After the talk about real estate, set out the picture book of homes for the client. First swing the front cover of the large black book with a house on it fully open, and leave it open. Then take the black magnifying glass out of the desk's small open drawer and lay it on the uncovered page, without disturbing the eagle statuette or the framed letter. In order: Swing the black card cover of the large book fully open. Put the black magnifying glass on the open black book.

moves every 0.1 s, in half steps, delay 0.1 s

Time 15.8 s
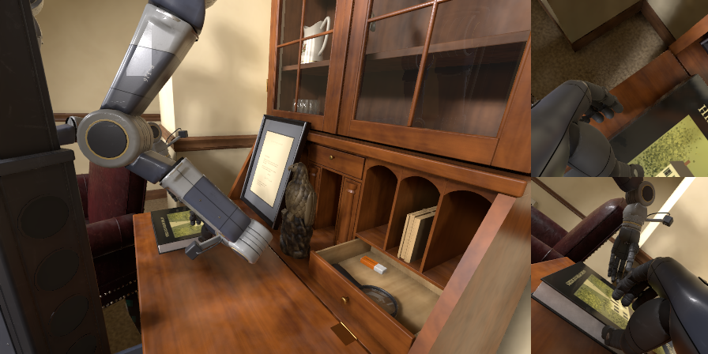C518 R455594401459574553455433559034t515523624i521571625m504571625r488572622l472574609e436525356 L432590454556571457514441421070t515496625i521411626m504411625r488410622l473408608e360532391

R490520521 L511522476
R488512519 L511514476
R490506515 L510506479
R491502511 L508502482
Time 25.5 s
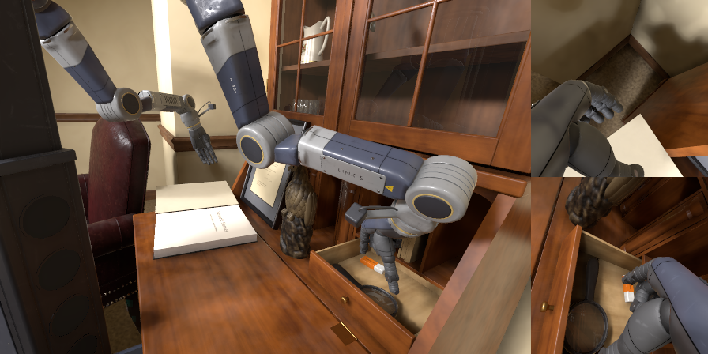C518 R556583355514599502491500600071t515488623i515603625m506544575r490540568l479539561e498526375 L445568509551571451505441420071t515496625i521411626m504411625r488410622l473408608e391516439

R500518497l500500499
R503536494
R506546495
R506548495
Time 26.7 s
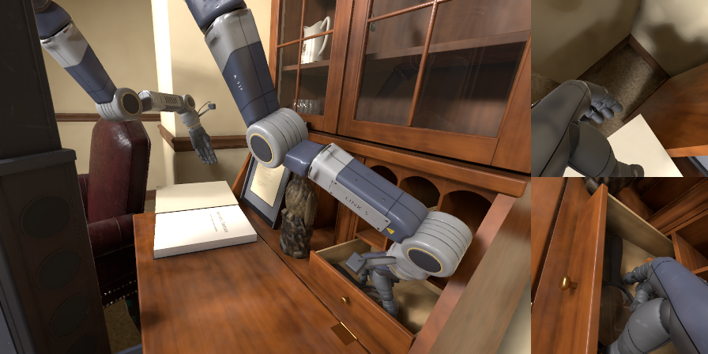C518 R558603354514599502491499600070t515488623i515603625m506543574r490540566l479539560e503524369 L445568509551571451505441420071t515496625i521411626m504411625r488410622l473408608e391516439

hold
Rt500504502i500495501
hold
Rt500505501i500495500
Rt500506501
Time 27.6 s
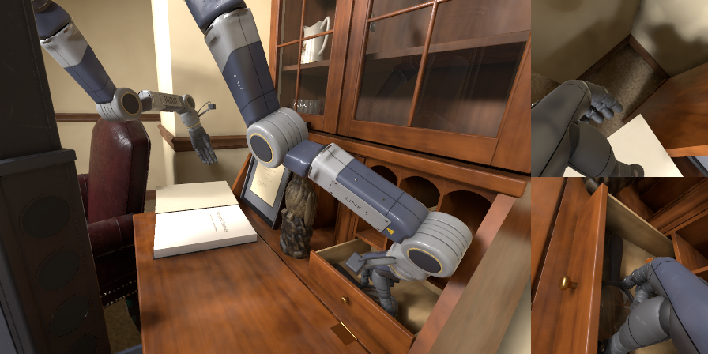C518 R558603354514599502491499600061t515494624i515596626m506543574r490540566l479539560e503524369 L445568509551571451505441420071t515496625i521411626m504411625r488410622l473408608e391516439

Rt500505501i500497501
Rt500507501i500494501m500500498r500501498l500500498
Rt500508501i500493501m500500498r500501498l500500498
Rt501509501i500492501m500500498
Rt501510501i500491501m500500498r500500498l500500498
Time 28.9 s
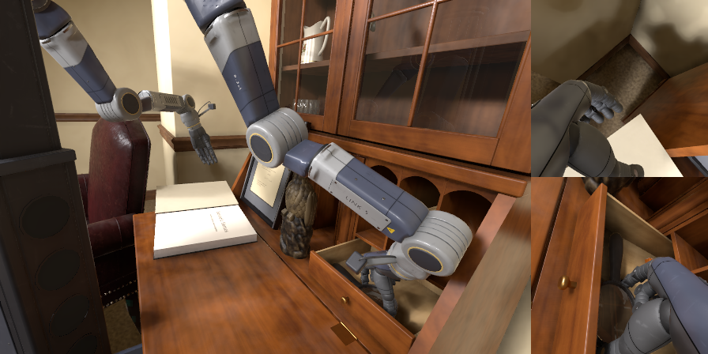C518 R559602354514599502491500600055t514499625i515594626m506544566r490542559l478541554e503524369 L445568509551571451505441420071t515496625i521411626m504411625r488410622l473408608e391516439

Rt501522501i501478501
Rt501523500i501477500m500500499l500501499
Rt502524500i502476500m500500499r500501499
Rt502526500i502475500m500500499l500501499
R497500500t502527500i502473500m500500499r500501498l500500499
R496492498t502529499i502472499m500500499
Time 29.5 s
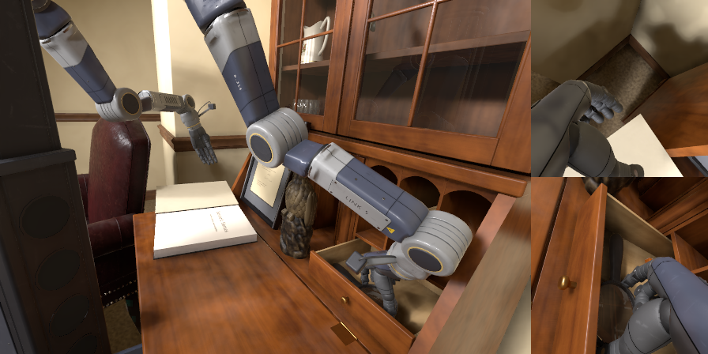C518 R559602354514599502491500600054t515500625i515593626m506544565r490543558l478542552e503524369 L445568509551571451505441420071t515496625i521411626m504411625r488410622l473408608e391516439

R496478498
R499462499
R500454497
R500446497t501528499i501471499m500501499l500500499 L497500500
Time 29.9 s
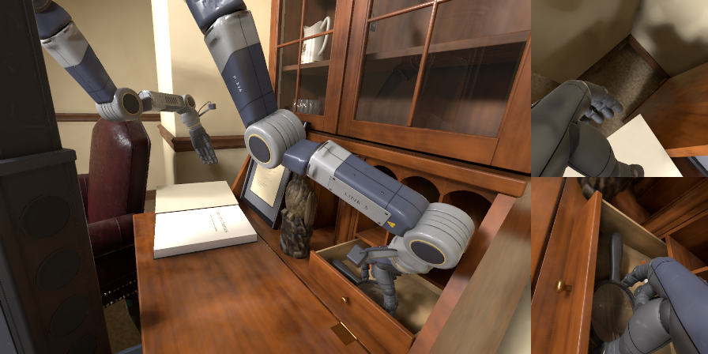C518 R558598354514599502491500600053t515501625i516593626m506544564r490543556l478541552e501524371 L445568509551571451505441420071t515496625i521411626m504411625r488410622l473408608e391516439

R497440497
R496444498
R496454498
R497474500
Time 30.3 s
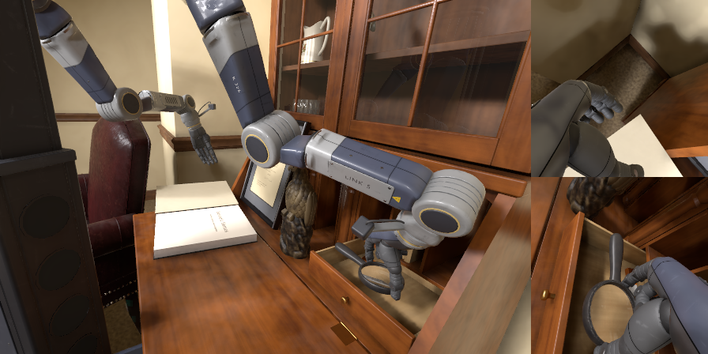C518 R558586354514599502491500600054t515501625i515593626m506545563r490543556l478541551e500525373 L445568510551571451505441420071t515496625i521411626m504411625r488410622l473408608e391516439

hold
R499498499
hold
R493498498
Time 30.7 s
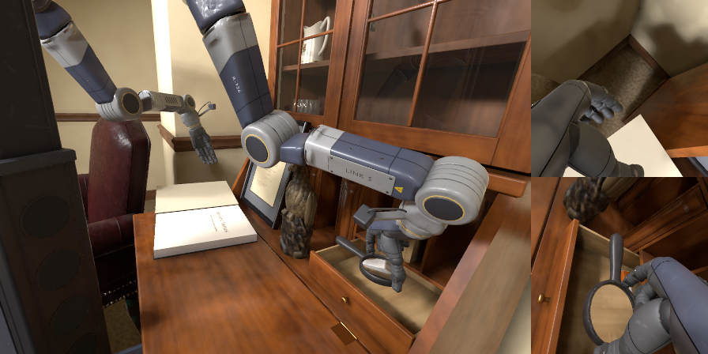C518 R558583354514599502491500600054t515501625i515593626m506545563r490543556l478541551e500525373 L445568510551571451505441420071t515496625i521411626m504411625r488410622l473408608e391516439

R473496495500498500500
R453494494
R439492497500496500500
R429494498500494500500
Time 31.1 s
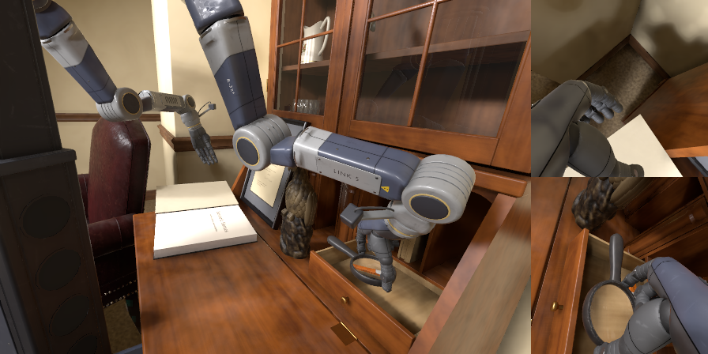C518 R551582353514599502489500599054t515501625i515593626m506545563r490543556l478541551e496527374 L445568510551571451505441420071t515496625i521411626m504411625r488410622l473408608e391516439

R421494498500494500500
R412494500501492501500
R405496504501492501500
R401496509501492499500
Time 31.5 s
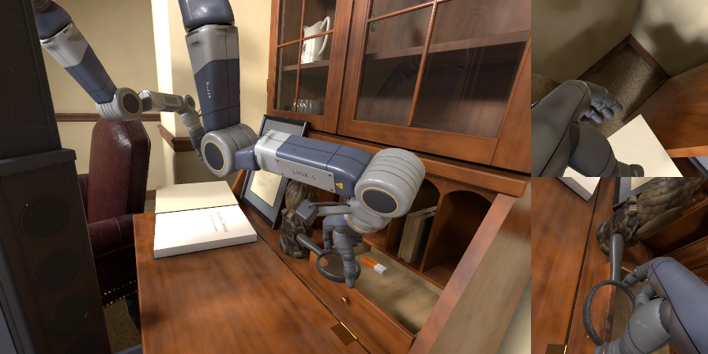C518 R533581353514599502484500599054t515501625i515593626m506545563r490543556l478541551e480531374 L445568510551571451505441420071t515496625i521411626m504411625r488410622l473408608e391516439

R399496516501492499500
R399498521501490501500
R402500527501490501500
R406502534500490500500
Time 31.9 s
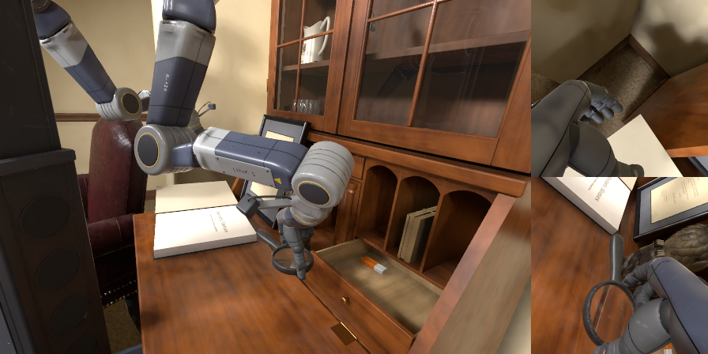C518 R511581357514599503477500597054t515501625i515593626m506545563r490543556l478541551e452531367 L445568510551571451505441420071t515496625i521411626m504411625r488410622l473408608e391516439

R410504544501490499500
R411504551503490500500
R416506557503490500500t500528499
R422508563503490500500e431448505
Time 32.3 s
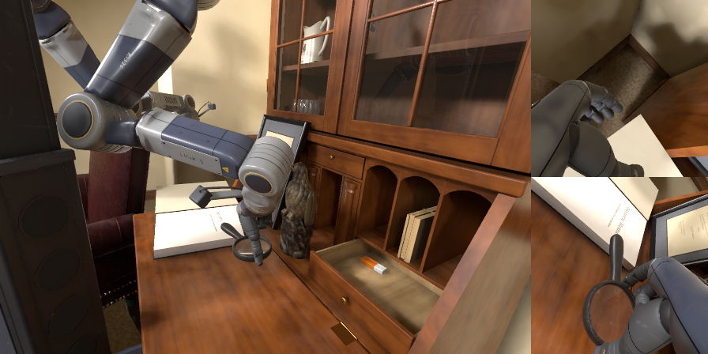C518 R491582368513599504469500595054t515501625i515593626m506545563r490543556l478541551e427520359 L445568510551571451505441420071t515496625i521411626m504411625r488410622l473408608e391516439

R430510569501490501500e444454517
R436512575501492501500e453458517
R443512579501492501500e461464517
R448512582501490499500e471470511
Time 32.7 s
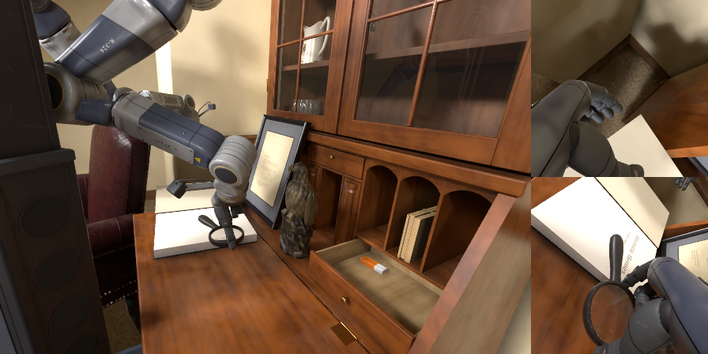C518 R475584385513599505463500593054t514501625i515593626m506545563r490543556l478541551e413509361 L445568510551571451505441420071t515496625i521411626m504411625r488410622l473408608e391516439

R457512579501490499500e482478504
R462514577501492501500e491488503
R470514570501494501500e498496504
R477516563503494500500e503504506
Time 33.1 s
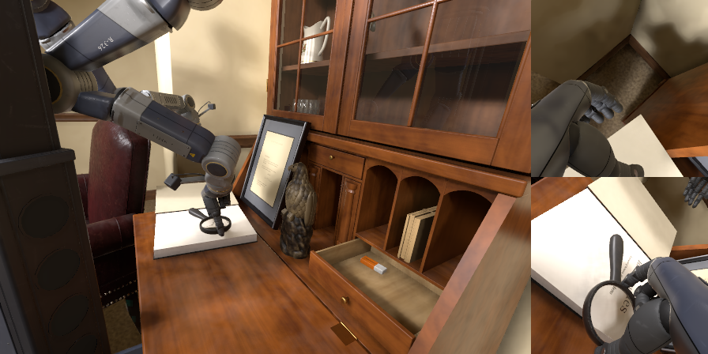C518 R466588403512599506457500590054t514501625i515593626m506545563r490543556l478541551e409504363 L445568510551571451505441420071t515496625i521411626m504411625r488410622l473408608e391516439

R482518553503494500500e505508506
R487520542e507512507
R492526527500498500500e510514502
R495528513e513516490
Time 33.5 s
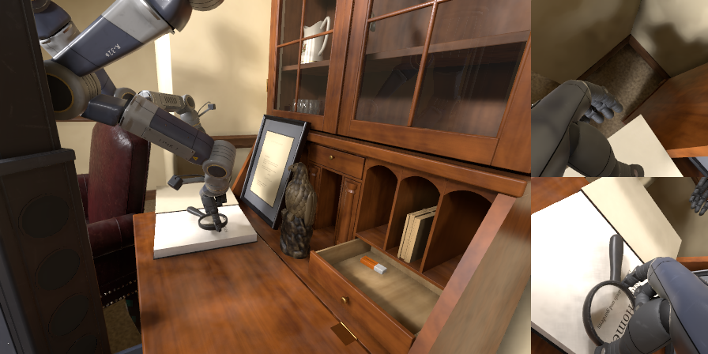C518 R463592414512599507454500589054t514501625i515593626m506545563r490543556l478541551e410506365 L445568510551571451505441420071t515496625i521411626m504411625r488410622l473408608e391516439

R497522506
R499516499
R500508497
hold
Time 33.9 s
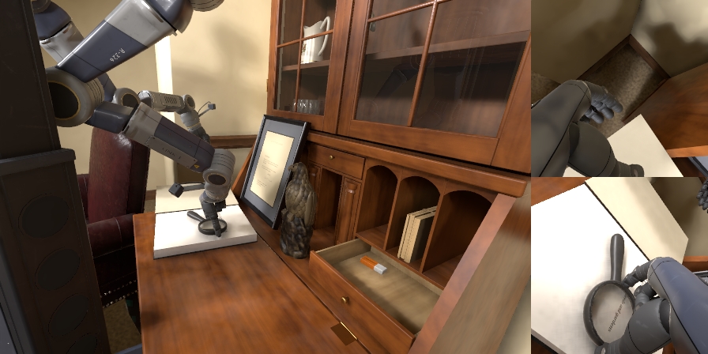C518 R462597416512599507453500588054t514501625i515593626m506545563r490543556l478541551e412508363 L445568510551571451505441420071t515496625i521411626m504411625r488410622l473408608e391516439

hold
R500504497t500520501i501480501
Rt500506501i500494501
Rt500499500i500501500
R500502497t500498500i500502500
R500500497t500497500i500503500
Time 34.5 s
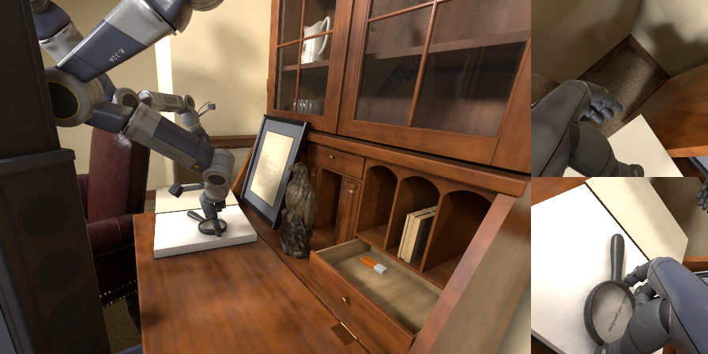C518 R462597416512599507453500588056t514499625i514594626m506545563r490543556l478541551e412508363 L445568510551571451505441420071t515496625i521411626m504411625r488410622l473408608e391516439

R500494497t500496500i500504500m500500501
R500480497t501490498i501509498m500499505r500500503l501498503
R500466494t501492498m500500506r500500504l501498505e486484511
R502454487m500500506r500498504e481478512
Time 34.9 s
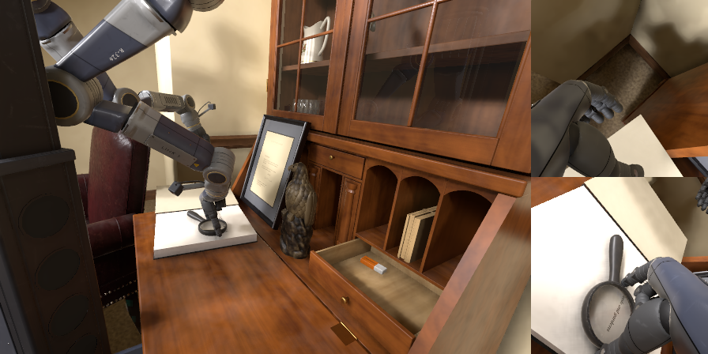C518 R462595415512599507453500588064t514494625i515600625m506545564r490543557l478541551e411508363 L445568510551571451505441420071t515496625i521411626m504411625r488410622l473408608e391516439

R502444479m500500505r500496505e480474505
R501438466m500499504r500497504l500500502e477470505
R504436455m500499504e477470505
R504442455r500500502l500500502e481474509
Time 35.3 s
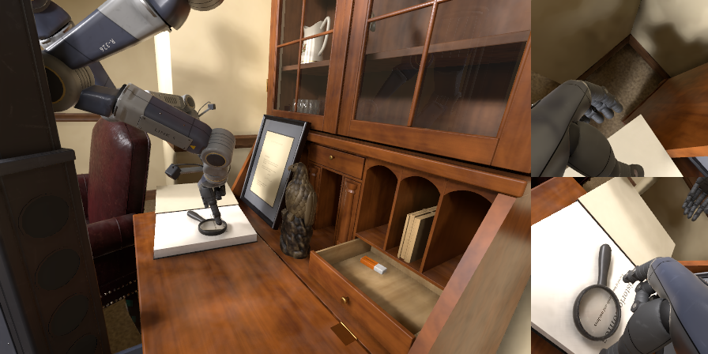C518 R463583411512599507453500588072t515488623i515605624m506544572r491539563l479539556e406501365 L445568510551571451505441420071t515496625i521411626m504411625r488410622l473408608e391516439

R503450459l500500502e487478507
R504460466r500500502e492484500
R504472475r500501501l500500502e494490497
R502486484
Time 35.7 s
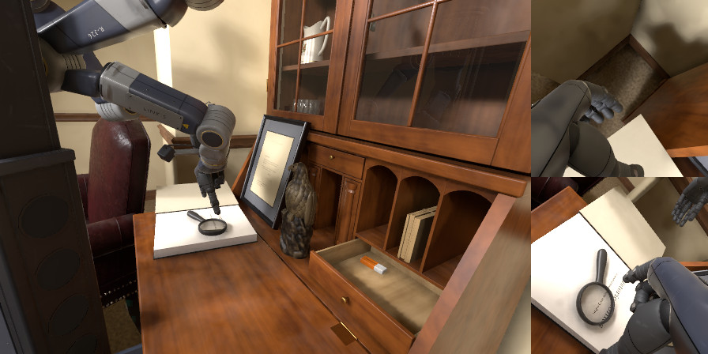C518 R463572402512599507453500588071t515488623i515605624m506544574r491539565l478539558e403496365 L445568510551571451505441420071t515496625i521411626m504411625r488410622l473408608e391516439

R500496494
hold
hold
hold
hold
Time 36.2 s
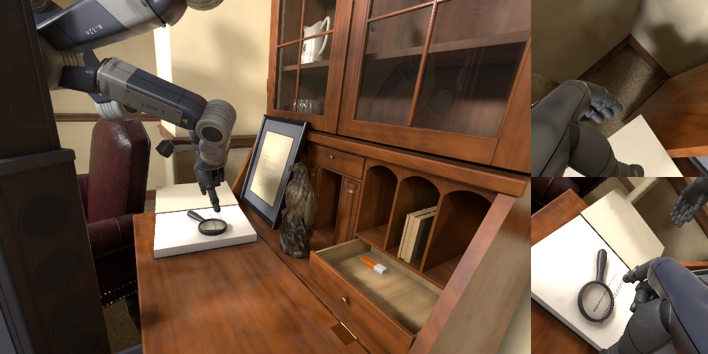C518 R464570400512599507453500588071t515488623i515605624m506544574r491540566l478539560e403495365 L445568510551571451505441420071t515496625i521411626m504411625r488410622l473408608e391516439

hold
R500500497
hold
hold
R501500499
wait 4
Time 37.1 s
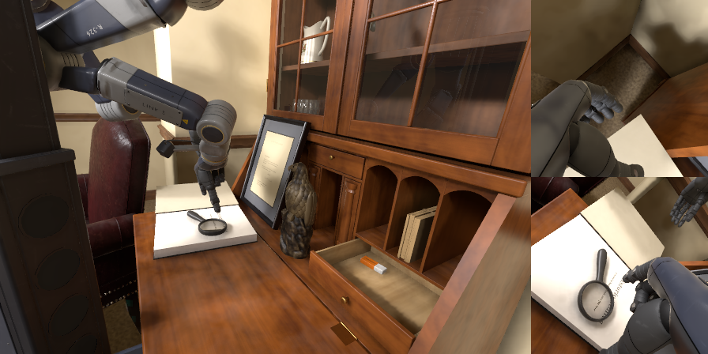C518 R464570401512599507453500588071t515488623i515605624m506544574r491540566l478539560e403496365 L445568510551571451505441420071t515496625i521411626m504411625r488410622l473408608e391516439

hold
hold
hold
hold
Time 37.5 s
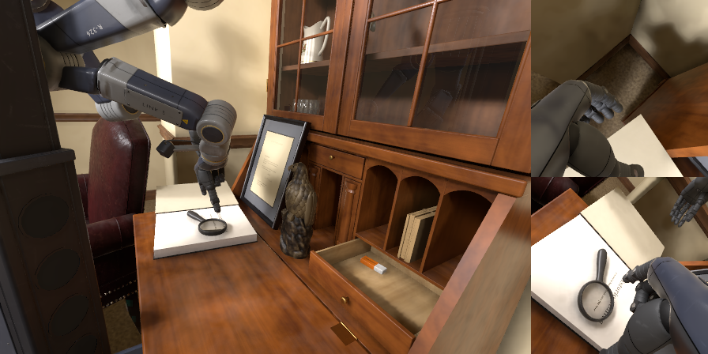C518 R464570401512599507453500588071t515488623i515605624m506544574r491540566l478539560e403496365 L445568510551571451505441420071t515496625i521411626m504411625r488410622l473408608e391516439

hold
hold
hold
hold
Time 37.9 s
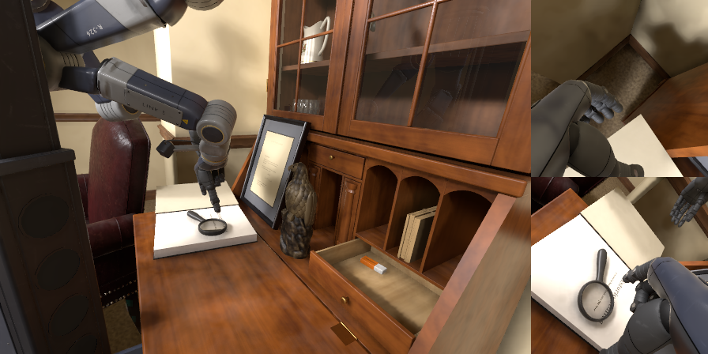C518 R464570401512599507453500588071t515488623i515605624m506544574r491540566l478539560e403496365 L445568510551571451505441420071t515496625i521411626m504411625r488410622l473408608e391516439

done
